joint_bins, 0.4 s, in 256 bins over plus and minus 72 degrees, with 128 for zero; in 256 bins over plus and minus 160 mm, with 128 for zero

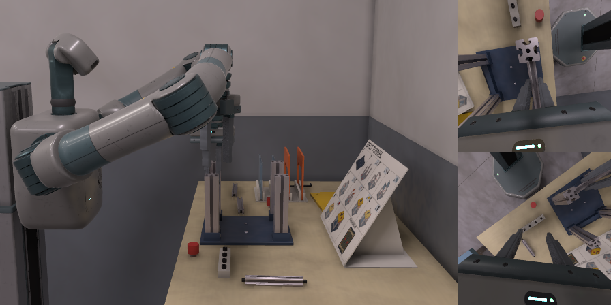R joints 115 30 -81 112 -61 101 -51, 473 -98 277, 0 0 -100, 68 73 0, 64. L joints 124 36 -107 126 114 -78 -7, 452 137 165, 0 0 -100, -100 1 0, 19. Torso joints 554. Base. Camera 519 -1511 580, -1 98 -20, 100 1 0

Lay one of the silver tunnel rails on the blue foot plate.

128 128 128 128 128 128 128 127 118 126 120 132 112 137 135 0 128 128 128 128
